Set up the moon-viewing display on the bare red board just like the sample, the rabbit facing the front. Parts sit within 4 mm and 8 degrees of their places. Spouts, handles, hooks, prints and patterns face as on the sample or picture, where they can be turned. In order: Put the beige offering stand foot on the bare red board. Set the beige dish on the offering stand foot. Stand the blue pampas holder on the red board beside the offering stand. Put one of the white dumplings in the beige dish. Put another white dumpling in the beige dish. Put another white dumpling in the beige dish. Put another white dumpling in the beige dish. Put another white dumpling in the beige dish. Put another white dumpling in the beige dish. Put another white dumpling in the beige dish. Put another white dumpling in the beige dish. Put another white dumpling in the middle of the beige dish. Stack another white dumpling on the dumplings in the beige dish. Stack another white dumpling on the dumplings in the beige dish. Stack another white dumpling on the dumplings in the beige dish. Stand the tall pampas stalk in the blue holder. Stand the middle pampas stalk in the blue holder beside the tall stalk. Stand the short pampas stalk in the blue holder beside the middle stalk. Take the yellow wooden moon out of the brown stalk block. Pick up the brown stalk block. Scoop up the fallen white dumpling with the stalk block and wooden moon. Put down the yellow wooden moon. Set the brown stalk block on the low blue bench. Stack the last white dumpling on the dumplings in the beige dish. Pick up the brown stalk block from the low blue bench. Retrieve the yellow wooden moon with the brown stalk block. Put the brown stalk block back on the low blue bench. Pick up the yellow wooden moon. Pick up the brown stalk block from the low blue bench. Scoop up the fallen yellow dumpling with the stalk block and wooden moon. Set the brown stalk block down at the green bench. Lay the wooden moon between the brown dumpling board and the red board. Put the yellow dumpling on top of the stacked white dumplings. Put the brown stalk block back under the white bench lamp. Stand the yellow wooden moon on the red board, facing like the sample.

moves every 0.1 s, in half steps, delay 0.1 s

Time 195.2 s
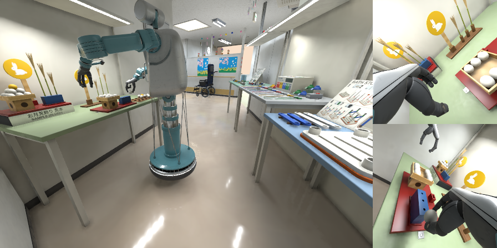C522 R362544579489598484421482441018t515524624i515570625m507545563e425484660 L332521485500600501594500466056t515489624i521418625m504418625e399474418

R460476402492476509500
R460476404492476509500e425518448
R460480404492474509500
R458482402492474509500
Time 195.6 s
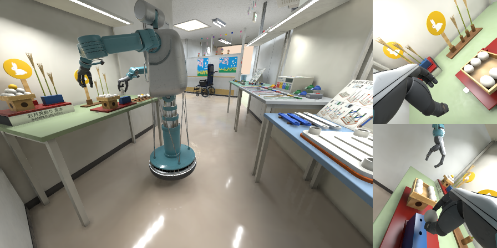C522 R354539557487596477435474429018t515524624i515570625m507545563e410490649 L332521485500600501594500466056t515489624i521418625m504418625e399474418

R459486400492476509500
R460490402492476509500
R460494402492474509500
R460498404494476509500
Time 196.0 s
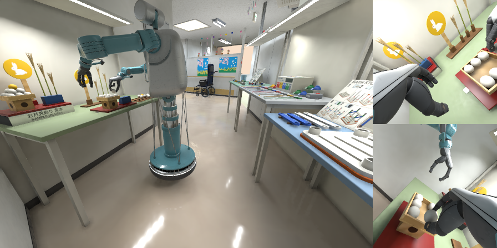C522 R345536536486594469451466420018t515524624i515570625m507545563e395491635 L332521485500600501594500466056t515489624i521418625m504418625e399475418

R464506415495480507500
R471512433495484507500
R482520460497490505500
R493526482e493504476
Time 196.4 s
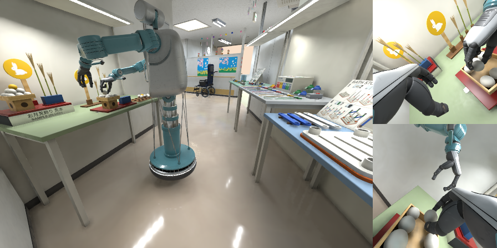C522 R338537518486592463466461415018t515524624i515570625m507545563e384489619 L332521484500600501594500466056t515489624i521418625m504418625e399475418

R499520496498498500500
hold
R502502502500500500500
R502500500
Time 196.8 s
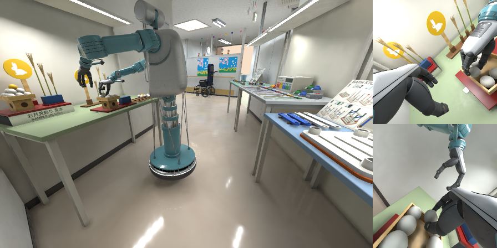C522 R337541515487591462468459414018t515524624i515570625m507545563e383489616 L332521485500600501594500466056t515489624i521418625m504418625e399475418

hold
R500502500
R502512502
R504522503
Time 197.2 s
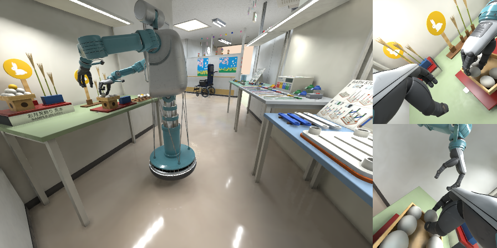C522 R337541516486591462468460414018t515524624i515570625m507545563e384489616 L332521485500600501594500466056t515489624i521418625m504418625e399475418

R502524502
R500520502
R500512500
hold
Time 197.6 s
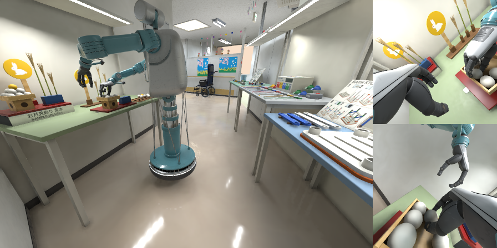C522 R337545516486592462468460414018t515524624i515570625m507545563e385492615 L332521484500600501594500466056t515489624i521418625m504418625e399475418

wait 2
Rt500505499i500496499
Rt499500500i500499500
Rt500499500i500501500
Rt500498500i500502500
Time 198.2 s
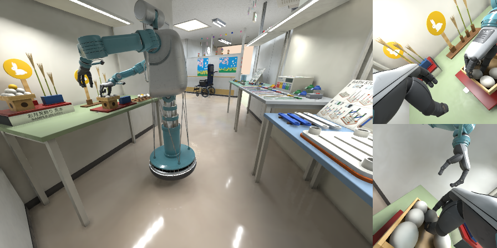C522 R337546516486591462468460414020t515523624i515571625m507545563e385492615 L332521485500600501594500466056t515489624i521418625m504418625e399475418

hold
hold
R500494502t500498500m500499502
R501480504m500499506
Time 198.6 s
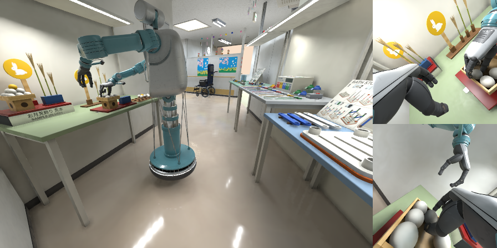C522 R337546516486591462468460414022t515522624i515573625m507545563e385492615 L332521485500600501594500466056t515489624i521418625m504418625e399475418

R504466511m500498507
R506458520502500500500i500501500m500499507
R510460541504498499500m500500505
R519470569507498497500m500501504
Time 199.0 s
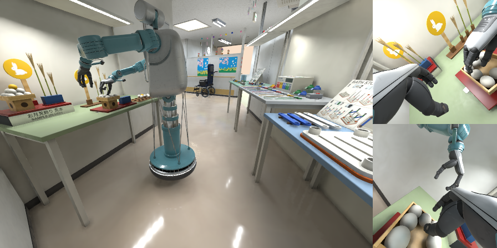C522 R338538519486592463468460414023t514520624i515573625m507543571e384489619 L332521485500600501594500466056t515489624i521418625m504418625e399475418

R525480591509498496500e528466575
R527484599509498496500e536466577
R529490600509496496500e542472574
R529498602511496496500
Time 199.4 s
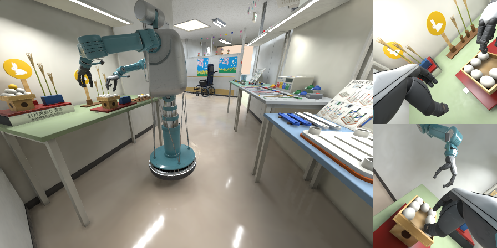C522 R343534539489594468469466411024t514520624i515574625m507543574e390482633 L332521485500600501594500466056t515489624i521418625m504418625e399474418

R529504602511498496500
R529512602511498496500
R529518602509496496500
R529524600509496496500
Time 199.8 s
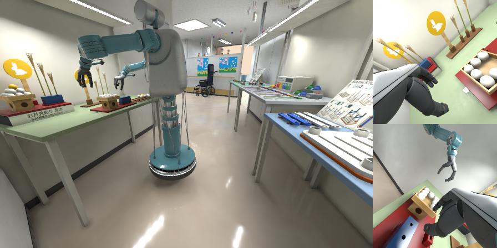C522 R349535561491597475470474408024t514520624i515574625m507544574e401478647 L332521485500600501594500466056t515489624i521418625m504418625e399474418

R527526599511498496500
R527528599511498496500e548484534
R527528599511498496500
R525526599511498496500
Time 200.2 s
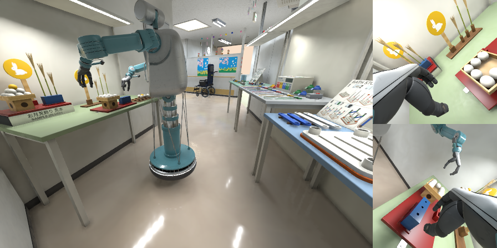C522 R356541582494598482471481406024t514520624i515574625m507544574e413476657 L332521484500600501594500466056t515489624i521418625m504418625e399474418

R527526599511498496500
R527528599509498496500
R527528599509496496500
R527528599511496498500
